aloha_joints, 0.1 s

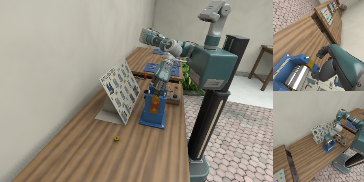R joints 104 12 -86 121 72 -70 37, 366 171 987, 25 -12 -96, 30 95 -4, 54, tips 15 13 124, 24 81 125, 6 81 125, -10 40 64, -21 39 58. Torso joints 603. Base. Camera 564 845 1362, -11 -86 -49, -99 8 8
[1.808, 0.210, -1.497, 2.115, 1.255, -1.228, 0.653, 0.56, 0.015, 0.013, 0.124, 0.024, 0.081, 0.125, 0.006, 0.081, 0.125, -0.010, 0.040, 0.064, -0.021, 0.039, 0.058, 0.603, 0.000, 0.000, 0.000]

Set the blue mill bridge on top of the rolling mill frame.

[1.840, 0.307, -1.428, 2.177, 1.356, -1.255, 0.625, 0.56, 0.015, 0.013, 0.124, 0.024, 0.081, 0.125, 0.006, 0.081, 0.125, -0.010, 0.040, 0.066, -0.021, 0.040, 0.058, 0.603, 0.000, 0.000, 0.000]
